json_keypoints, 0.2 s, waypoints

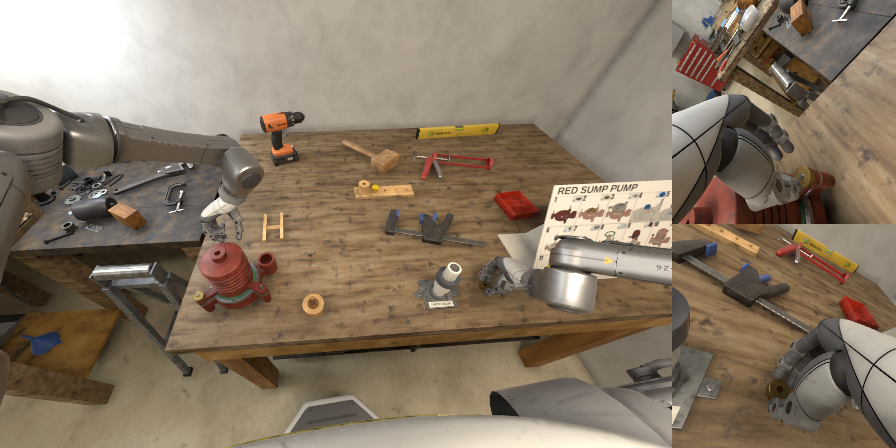R 399 -485 44, 4 11 -99, 93 -36 0, 19, tips 16 32 133, 26 69 135, 6 67 135, -11 44 64. L 609 232 130, -21 -5 -98, -12 -99 8, 31, tips 15 -27 134, 25 -75 135, 7 -74 135, -11 -44 71. Base. Camera 133 -13 689, 65 -9 -76, -14 -99 0
{"right": {"points": [393.8, -498.7, 163.5, 380.5, -478.4, 44.4, 417.2, -492.6, 44.3], "thumb": [15.7, 32.5, 133.3], "index": [25.5, 68.8, 134.9], "middle": [6.2, 67.2, 134.7], "ring": [-10.6, 43.8, 64.3]}, "left": {"points": [634.5, 238.2, 246.9, 605.6, 206.8, 131.9, 611.9, 257.3, 127.8], "thumb": [14.7, -27.2, 133.9], "index": [25.3, -74.6, 135.2], "middle": [6.5, -74.4, 134.6], "ring": [-10.8, -43.9, 71.0]}, "base": [0.0, 0.0, 0.000]}

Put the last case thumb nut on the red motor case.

{"right": {"points": [394.2, -498.6, 167.0, 387.6, -480.7, 47.9, 410.7, -489.6, 47.8], "thumb": [17.2, 50.9, 128.0], "index": [23.8, 58.7, 131.9], "middle": [6.0, 57.5, 130.9], "ring": [-10.6, 44.8, 61.3]}, "left": {"points": [634.6, 238.0, 246.9, 605.7, 206.6, 131.9, 612.1, 257.1, 127.8], "thumb": [14.4, -27.3, 133.9], "index": [25.5, -74.8, 135.2], "middle": [6.0, -75.0, 134.7], "ring": [-10.8, -44.0, 70.7]}}
